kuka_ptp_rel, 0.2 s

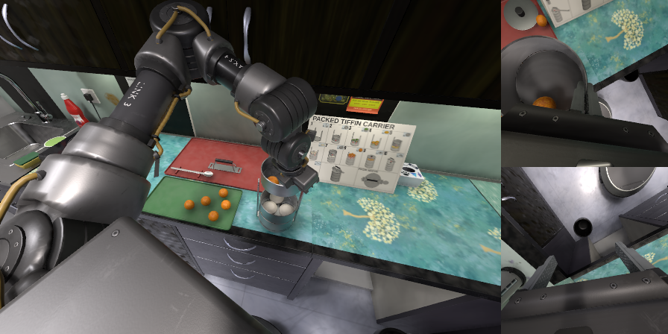R joints -4 132 -6 119 -58 31 128, 355 -524 327, 0 0 -100, 0 100 0, 110. L joints 115 22 -106 131 -69 -13 -3, 482 108 257, 41 -16 -90, -36 -93 0, 4. Torso joints 798. Base. Head 33 44. Camera 119 44 658, 61 39 -69, 54 -84 0

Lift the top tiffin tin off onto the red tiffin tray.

R: PTP_REL {A1 0.10, A2 0.10, A3 0.04, A4 0.01, A5 -0.05, A6 0.13, A7 0.02}
L: PTP_REL {A1 1.36, A2 3.94, A3 0.01, A4 -0.15, A5 0.38, A6 1.99, A7 -3.87}
L: GRIP(0.0)
SET_torso({t1 -0.9})
